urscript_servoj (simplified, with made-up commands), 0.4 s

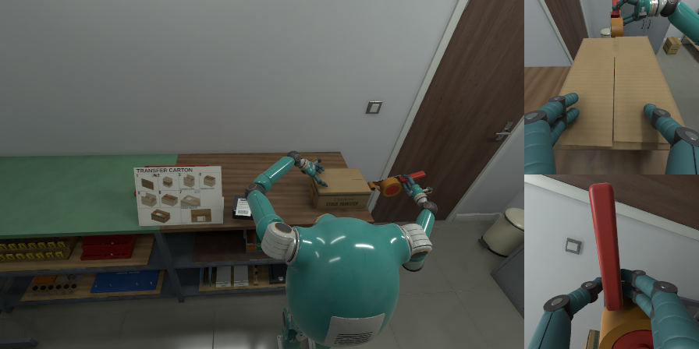R joints 17 27 40 89 74 -44 108, 553 -559 134, 100 3 -4, -3 -33 -94, 16, tips 0 -16 145, 12 16 146, -12 17 146. L joints 77 31 -52 70 103 -59 40, 557 -82 153, 5 -78 -63, -100 0 -8, 91, tips 0 54 146, 12 -54 147, -12 -54 146. Torso joints 484. Base. Camera -532 366 1135, 75 -8 -66, -7 -100 4
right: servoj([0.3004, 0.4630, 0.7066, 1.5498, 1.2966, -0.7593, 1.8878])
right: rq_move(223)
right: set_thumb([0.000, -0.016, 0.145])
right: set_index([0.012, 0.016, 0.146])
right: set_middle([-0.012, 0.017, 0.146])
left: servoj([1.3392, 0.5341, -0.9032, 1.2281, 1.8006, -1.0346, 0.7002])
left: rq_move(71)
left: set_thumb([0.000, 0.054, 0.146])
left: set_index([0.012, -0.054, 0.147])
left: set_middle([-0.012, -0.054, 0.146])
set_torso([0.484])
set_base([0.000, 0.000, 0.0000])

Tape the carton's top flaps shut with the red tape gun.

right: servoj([0.3108, 0.3969, 0.6963, 1.5638, 1.2540, -0.7311, 1.9916])
right: rq_move(253)
right: set_thumb([0.000, 0.009, 0.132])
right: set_index([0.012, -0.006, 0.135])
right: set_middle([-0.012, -0.008, 0.133])
left: servoj([1.3349, 0.5254, -0.9157, 1.2208, 1.7919, -1.0375, 0.6998])
left: rq_move(67)
left: set_thumb([0.000, 0.058, 0.146])
left: set_middle([-0.012, -0.050, 0.148])
set_torso([0.483])
set_base([0.000, 0.000, 0.0003])
